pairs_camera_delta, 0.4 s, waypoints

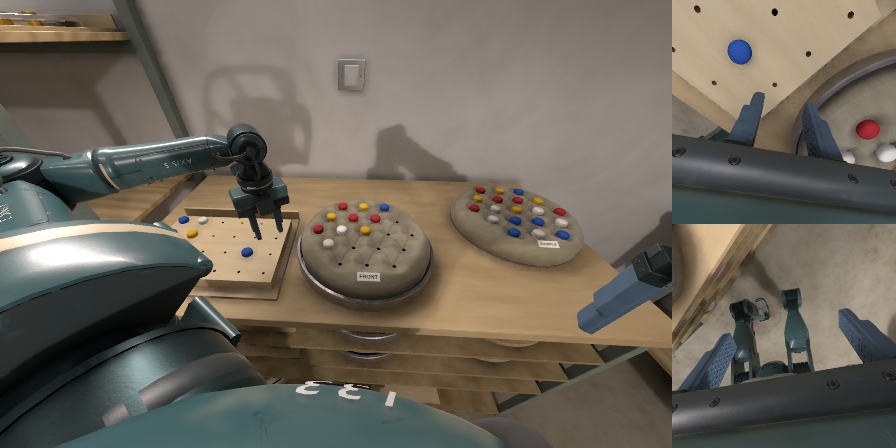R 288 110 181, 0 76 65, 80 38 -45, 110. L -162 15 541, 0 77 64, 86 -33 39, 42. Base. Head 36 40. Camera 473, 0 -77 -64

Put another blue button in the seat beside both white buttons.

R: position x=+0 y=+0 z=+0 | L: position x=-66 y=+30 z=+14 rotation rx=-0.1 ry=-0.2 rz=+0.2
